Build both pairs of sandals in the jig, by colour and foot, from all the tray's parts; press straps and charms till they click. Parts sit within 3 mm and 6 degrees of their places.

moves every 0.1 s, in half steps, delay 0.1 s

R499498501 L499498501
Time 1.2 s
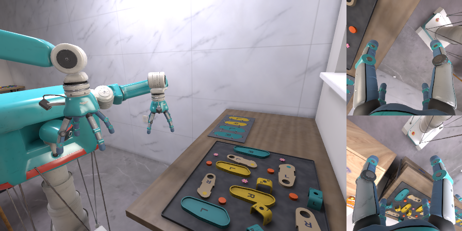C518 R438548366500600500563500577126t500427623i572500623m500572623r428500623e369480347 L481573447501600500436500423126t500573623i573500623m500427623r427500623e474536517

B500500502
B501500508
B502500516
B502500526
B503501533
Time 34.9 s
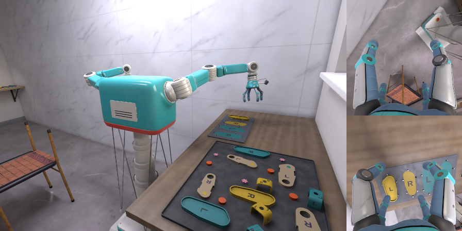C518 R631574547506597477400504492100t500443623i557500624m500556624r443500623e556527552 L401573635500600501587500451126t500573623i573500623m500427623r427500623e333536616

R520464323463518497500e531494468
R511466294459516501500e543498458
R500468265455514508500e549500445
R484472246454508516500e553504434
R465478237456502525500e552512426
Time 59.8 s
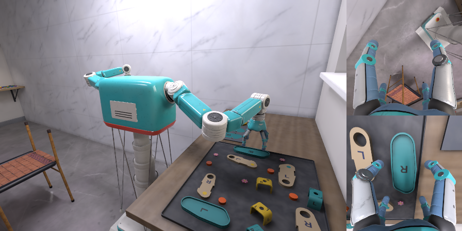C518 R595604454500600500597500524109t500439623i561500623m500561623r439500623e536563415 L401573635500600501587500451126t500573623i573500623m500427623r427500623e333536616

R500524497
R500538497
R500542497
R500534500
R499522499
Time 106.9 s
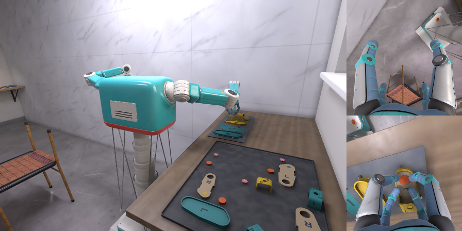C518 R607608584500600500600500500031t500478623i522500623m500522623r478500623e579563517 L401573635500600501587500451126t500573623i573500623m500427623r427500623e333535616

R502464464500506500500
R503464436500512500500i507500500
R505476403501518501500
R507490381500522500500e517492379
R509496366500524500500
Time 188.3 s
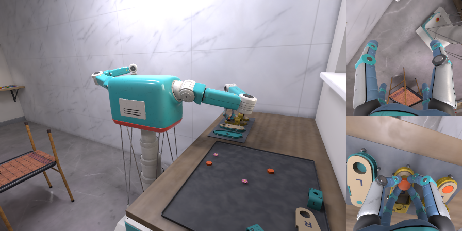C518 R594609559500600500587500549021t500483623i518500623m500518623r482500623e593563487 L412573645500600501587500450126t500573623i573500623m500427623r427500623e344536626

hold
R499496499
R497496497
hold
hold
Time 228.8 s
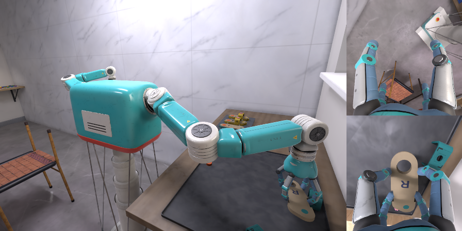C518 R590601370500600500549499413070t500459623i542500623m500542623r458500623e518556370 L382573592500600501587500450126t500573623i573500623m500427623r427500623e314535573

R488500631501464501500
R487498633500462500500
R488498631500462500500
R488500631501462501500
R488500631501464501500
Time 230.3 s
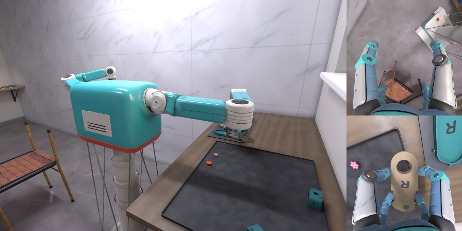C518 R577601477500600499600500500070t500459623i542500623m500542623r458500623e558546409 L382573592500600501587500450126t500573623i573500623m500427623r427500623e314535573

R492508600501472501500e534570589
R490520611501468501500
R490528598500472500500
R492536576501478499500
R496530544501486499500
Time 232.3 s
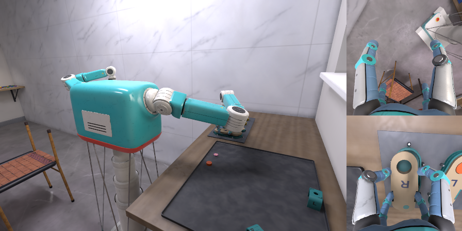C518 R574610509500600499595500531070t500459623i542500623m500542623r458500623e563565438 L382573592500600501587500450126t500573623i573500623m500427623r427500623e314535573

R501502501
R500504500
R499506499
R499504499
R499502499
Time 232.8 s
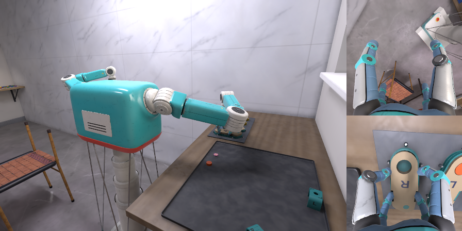C518 R574612510500600499595500530070t500459623i542500623m500542623r458500623e563566439 L382573592500600501587500450126t500573623i573500623m500427623r427500623e314535573

hold
hold
hold
hold
hold
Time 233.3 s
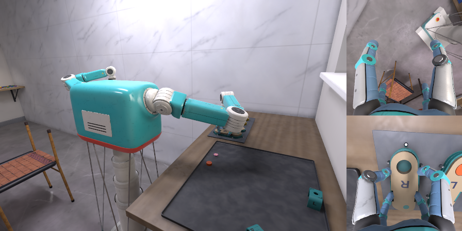C518 R574612510500600500595500530070t500459623i542500623m500542623r458500623e563566439 L382573592500600501587500450126t500573623i573500623m500427623r427500623e314535573

Rt500505499i492500499m500492499r508500499
Rt500499500i499500500m500499500r501500500
R499498499t500499500i501500500m500502500r498500500
R499496499t500498500i503500500m500503500r497500500
R500486500t500497500i504500500m500503500r497500500
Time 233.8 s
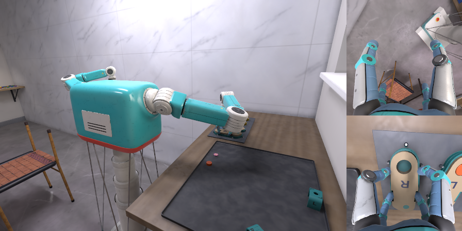C518 R574612510500600500595500530073t500457623i543500623m500543623r457500623e563566439 L382573592500600501587500450126t500573623i573500623m500427623r427500623e314535573

R500472500t500492500i508500500m500508500r492500500
R499464499t500492500i508500500
R499464499t500495500i505500500m500505500r495500500
R500476500
hold
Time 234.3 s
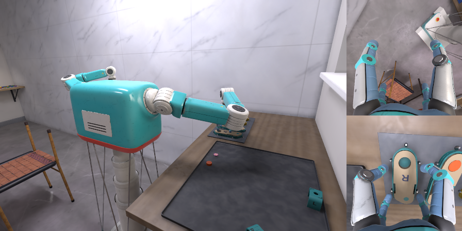C518 R574605510500600500595500530089t500449623i551500623m500551623r449500623e564563439 L382573592500600501587500450126t500573623i573500623m500427623r427500623e314535573

hold
hold
R500490494t500510500i491500500m500492500r508500500
R501484487500498500500t500512500i488500500m500488500r511500500
R506478466500496500500t500507500i493500500m500493500r507500500
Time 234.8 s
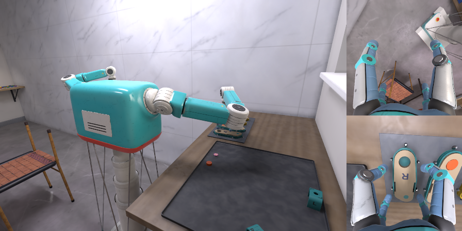C518 R574604510500600499595500530086t500450623i550500623m500550623r450500623e564562439 L382573592500600501587500450126t500573623i573500623m500427623r427500623e314535573

R512478438500492500500t500504500i494500500m500494500r506500500
R518484404501488501500t500502500
R524492382500484500500t500503499i495500499m500495499r505500499
R521496388500484500500t500508499i489500498m500489498r511500498e470420398
R517496405500486500500t500502500i497500500m500496500r504500500e470428423 Le500502500
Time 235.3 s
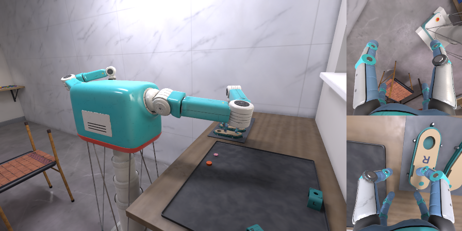C518 R579601487500600500592500540065t500461623i539500623m500539623r461500623e560547415 L382573592500600501587500450126t500573623i573500623m500427623r427500623e314535573

R516498415500488500500t500499501i502500501m500502501r498500501e466470435 Le500500500
R517500408499488501500m500505501r495500501e465508434
R518500398499488501500e457526430
R520498392499486499500t500499500
R524498380499484499500
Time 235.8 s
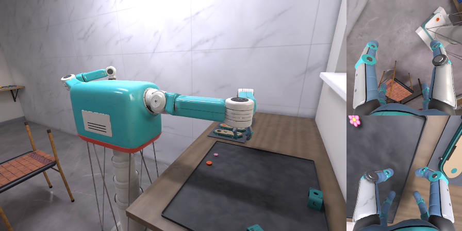C518 R585601462500600501586500551064t500461623i539500623m500539623r461500623e550548396 L382573592500600501587500450126t500573623i573500623m500427623r427500623e314535573

R527498367497482500500
R527498361497482500500
R527498361499482499500
R527498361499482499500
R528498362499480501500
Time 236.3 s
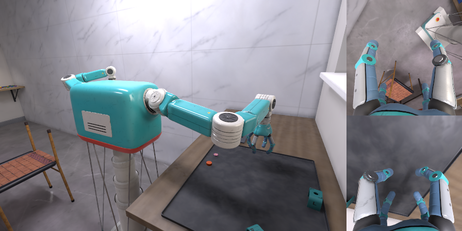C518 R593601427500600500577500564065t500461623i539500623m500539623r461500623e535554381 L382573592500600501587500450126t500573623i573500623m500427623r427500623e314535573

R528498362499480501500
R527498364499482499500
R524498367499482499500
R523502374497482500500
R519510400499484499500
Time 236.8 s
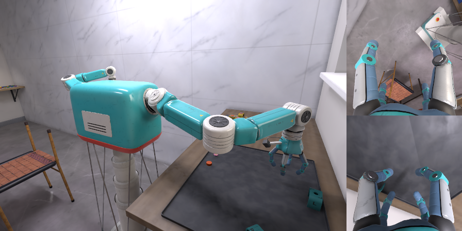C518 R602601390499600500565500576065t500461623i539500623m500539623r461500623e531553378 L382573592500600501587500450126t500573623i573500623m500427623r427500623e314535573

R515516428499488499500
R509512460
R505504483
hold
hold
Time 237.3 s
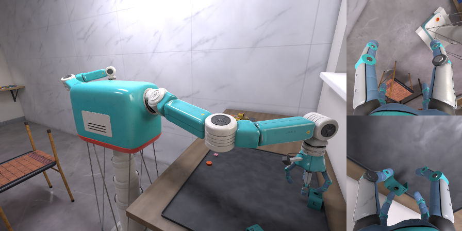C518 R605604376500600500559500580065t500461623i539500623m500539623r461500623e533553379 L382573592500600501587500450126t500573623i573500623m500427623r427500623e314535573

hold
R500498500
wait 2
R512502492492500488500
R523508486483500474500
R526516483481500470500
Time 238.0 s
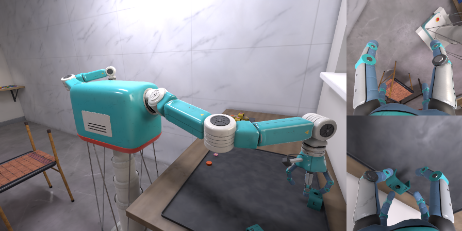C518 R608605375509599494559500580065t500461623i539500623m500539623r461500623e531554377 L382573592500600501587500450126t500573623i573500623m500427623r427500623e314535573

R525522484484500473500
R516528490490500481500
R508530497495500490500
R501524499
R500514500
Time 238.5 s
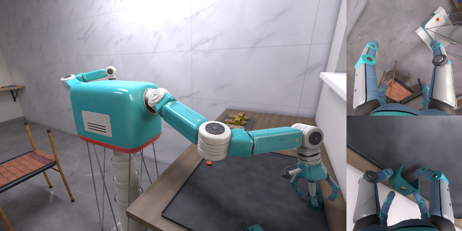C518 R612612373524596486559497580065t500461623i539500623m500539623r461500623e527558376 L382573592500600501587500450126t500573623i573500623m500427623r427500623e314535573

hold
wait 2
Rt500509500i492500500m500491500r509500500
Rt500512500i488500500m500488500r512500500
Rt500512500i488500500m500488500r512500500
Rt500503499i497500499m500495499r503500499
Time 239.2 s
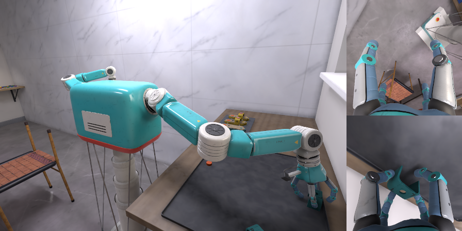C518 R612613373524596486559497580056t500466624i532500623m500536624r469500623e527559376 L382573592500600501587500450126t500573623i573500623m500427623r427500623e314535573

Rt500509496i491500496m500484495r509500496
Rt500516493i483500492m500474490r517500492
Rt500519493i481500492m500473489r519500492
Rt500521493i485500494m500471489r515500494
Ri493500498m500471489r508500497
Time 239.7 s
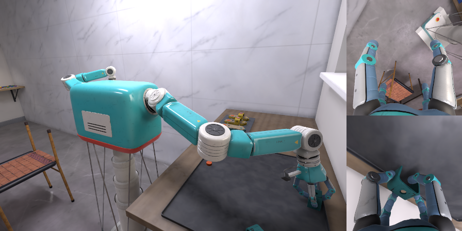C518 R612613373524596486559497580054t500467623i516500617m500534623r482500618e527559376 L382573592500600501587500450126t500573623i573500623m500427623r427500623e314535573

R501500499i498500500m500472489r505500498
Rm501472489r504500499
R500488500
R499464504m501472489r505500498
R500454521m502472489r504500498
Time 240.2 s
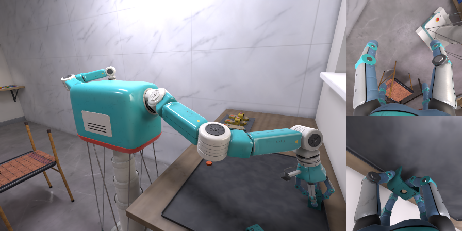C518 R612612373524596486559497580054t500467623i509500615m500534623r484500618e527558376 L382573592500600501587500450126t500573623i573500623m500427623r427500623e314535573

R497462546501500501500m502472489r503500499
R496472574502498504500m502472489
R493476601503498505500m503472489
R493472619503498505500m503472489
R492462627503498505500m503472489
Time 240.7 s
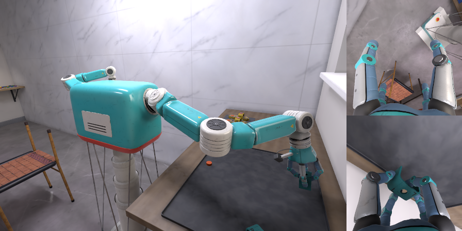C518 R610602391521597488559498581054t500467623i509500615m500534623r485500619e531554377 L382573592500600501587500450126t500573623i573500623m500427623r427500623e314535573

R491466631505496507500m504472489e540480527
R491482631505496507500m504472489e543482533
R491494631505498507500m504472489e551482542
R492498629505498507500m505472489r502500499
R492498629506496505500m505472488
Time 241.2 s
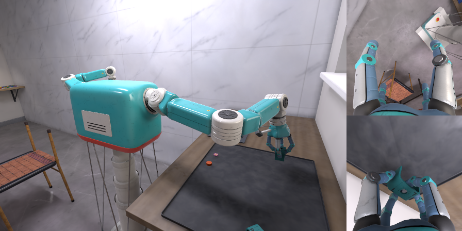C518 R607597423516598490557499582054t500467623i509500615m500534623r485500619e540550385 L382573592500600501587500450126t500573623i573500623m500427623r427500623e314535573

R491496628504496504500m505472488
R491496622503498505500m505472488r501500499
R493498608503498505500m505472489
R495498597504498504500m505472489r501500500
R494498588504498504500m505472489
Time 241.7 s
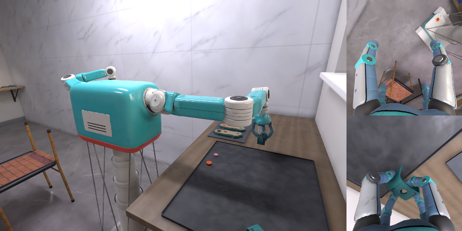C518 R603597456512599493555500584054t500467623i509500615m500534623r484500619e554542402 L382573592500600501587500450126t500573623i573500623m500427623r427500623e314535573

R495498584504498504500m505472489e532524558 Le500500500
R495498584504498504500m505472488e531546562
R493500598503498505500m506472488e532558579
R492498615503498505500t501521492m506472488r501500499
R491496631506496505500m506472488
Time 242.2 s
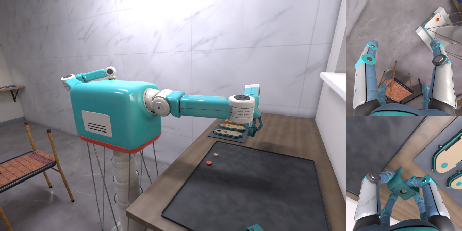C518 R601598481507600495554500584054t500467623i509500615m500534623r484500619e562549420 L382573592500600501587500450126t500573623i573500623m500427623r427500623e314535573

R490496632506496505500m506472489
R491502628503498505500m506472489r501500500
R492514624503498505500m506472489
R492526605504496504500m506472489
R494536580m506472489r501500500
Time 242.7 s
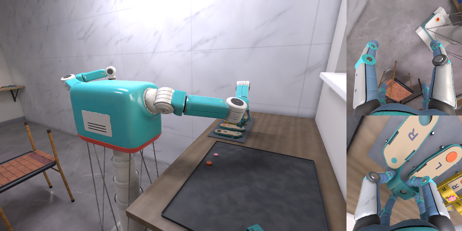C518 R597600519501600499551501586054t500467623i509500615m500534623r483500620e564560457 L382573592500600501587500450126t500573623i573500623m500427623r427500623e314535573

R497530548m506472489
R499518523501500501500m506472488
R499506507m506472488r501500499
Rt500521493m504472489r510500494
Rm504472489
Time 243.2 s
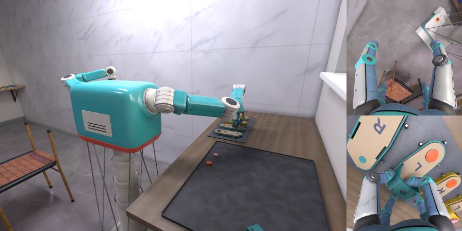C518 R596606528500600500550500586054t500467623i509500615m500534623r483500620e562562465 L382573592500600501587500450126t500573623i573500623m500427623r427500623e314535573

Rm506472489r501500499
Rt501521493i496500498m507472489r497500502
Rm508472489
Ri501500500m506472489r498500501
Rt501521492i499500499m507472488r502500498
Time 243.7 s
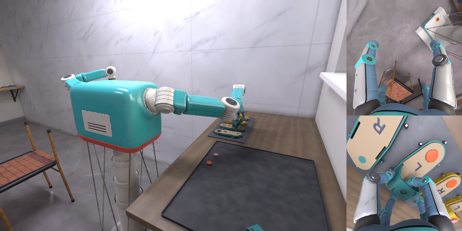C518 R596606528500600500550500586054t500467623i508500615m500534623r484500619e563562464 L382573592500600501587500450126t500573623i573500623m500427623r427500623e314535573

R499498499499500499500t501521492m507472488r503500498
R493498502490500484500i501500501m506472489r501500500
R486498507481500464500t501521492i498500499m507472489r501500500
R486498507484500467500t501521492m507472489
R492498503493500483500i501500501m506472489r500501500
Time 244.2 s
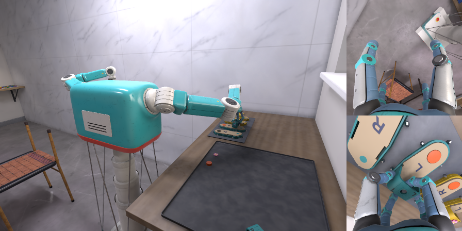C518 R595606528513599493550500586054t500467623i508500615m500534623r484500619e562562465 L382573592500600501587500450126t500573623i573500623m500427623r427500623e314535573

R497500500497500492500t501521492i499500499m507471489r501500499
R497500500492500491500t501521492m507471489
R496502502494500492500i502500501m506472489r500501500
R497504500i499500500m507471489r501500500
R499504499t501521492m507471488
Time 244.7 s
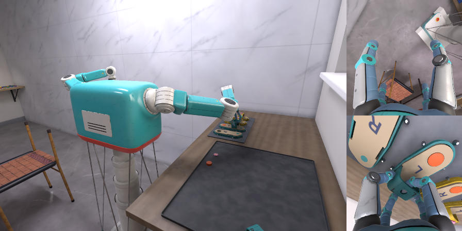C518 R594607529525596487550499587054t500467623i508500615m500534623r484500619e562563466 L382573592500600501587500450126t500573623i573500623m500427623r427500623e314535573

R496500502502500504500i501500501m506471489r500501500
R497500500505500510500t501521492i502500501m506472489
R503500497511500515500m506472489
R507502493512500516500m506471489
R507504493509500514500m506471489
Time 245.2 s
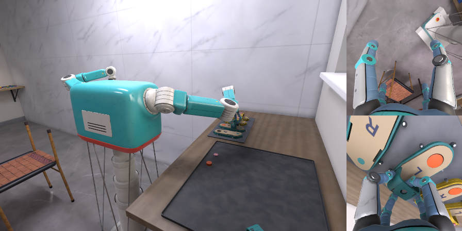C518 R594608529517598492550499586054t500467623i509500616m500534623r484500619e562564465 L382573592500600501587500450126t500573623i573500623m500427623r427500623e314535573

R504506496505500507500m506471489
R501506499m506471489r500501500
Rm506471489r500501500
Rm503472490r509500495
Rt500520493m503472490
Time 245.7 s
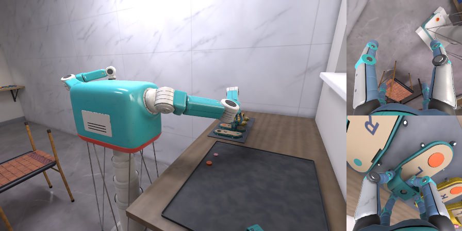C518 R595609529512599495550498586054t500467623i510500616m500535623r484500619e562564464 L382573592500600501587500450126t500573623i573500623m500427623r427500623e314535573

Rm506471489r499500500
Rm506471489
Rm506471489r497500501
Rm506471489r499500500
Rm506471489
Rt500521492i499500499m503470488r510500495
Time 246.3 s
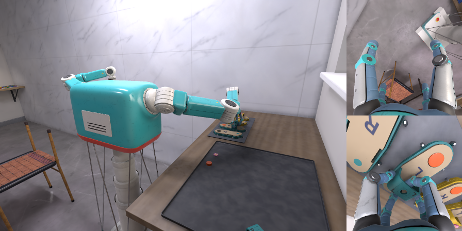C518 R595610529512599495550498586054t500467623i510500616m500535623r484500619e562564464 L382573592500600501587500450126t500573623i573500623m500427623r427500623e314535573

Rt500531485i487500490m503458477r522500485
R500500500500498500500t500537479i480500484m504451468r522500485
R500504500i480500484m505451467
R500508500t500537478i486500489m505451466r514500491
R499512499t500536479i490500493m505452468
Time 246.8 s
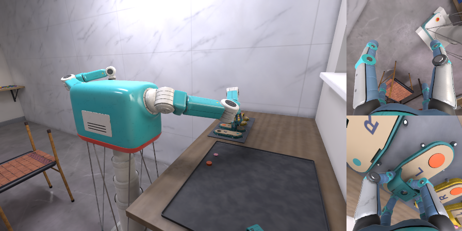C518 R595610529512599495550498587053t500468622i501500610m500534622r490500615e562564464 L382573592500600501587500450126t500573623i573500623m500427623r427500623e314535573

R499518499i492500494m505452468
R499522499i492500495m505452469
R499524499m505452468
Rt500535481i491500493m500452470r520500484
hold
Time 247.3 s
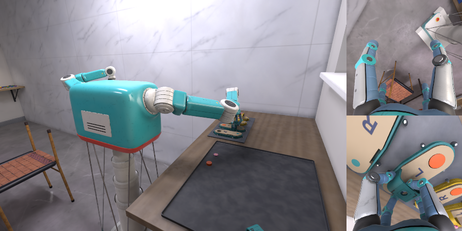C518 R595610529513599496550497587053t500468622i501500611m500534622r492500615e562565464 L382573592500600501587500450126t500573623i573500623m500427623r427500623e314535573

hold
R499528499
R499532499
R499536499
R499540499
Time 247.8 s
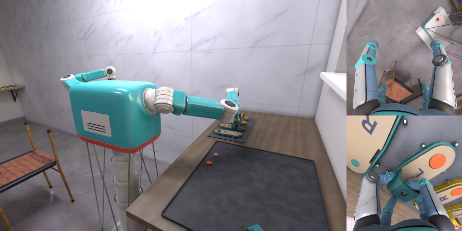C518 R595611529513599496550497587053t500469622i501500611m500534622r492500615e562565464 L381573592500600501587500450126t500573623i573500623m500427623r427500623e314535573

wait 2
R500528500t500519493i495500496m500471490r510500493
R500516500t500499500i499500500m500499501r501500500
R499506499t500499500i501500500m500501500r499500500
R499498499499500501500t500498500i503500500m500502500r498500500
R499492499t500497500i504500501m500502500r497500500
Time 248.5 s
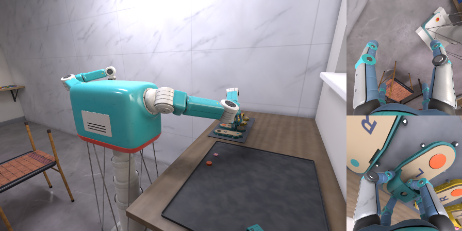C518 R595611529512599495550499587057t500466622i502500611m500537622r491500615e562565464 L382573592500600501587500450126t500573623i573500623m500427623r427500623e314535573

Rt500492501i516500506m500507501r486500504
Rt500483501i536500511m500516501r469500507
Rt500482501i541500510m500518500r460500506
Rt500489501i534500507m500511500r469500504
R499496499t500497500i524500502m500503499
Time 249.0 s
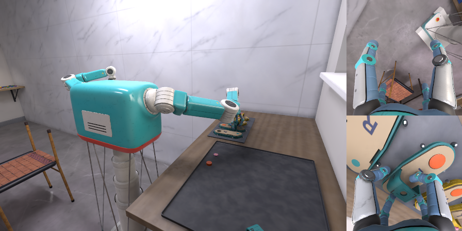C518 R595611529512599495550499587085t500451623i529500621m500550624r466500622e562565464 L382573592500600501587500450126t500573623i573500623m500427623r427500623e314535573

R499484499i521500501m500499500
R500470497i520500500
R496452486500498500500i509500500
R490448469500496500500i499500500
R484464440501492501500
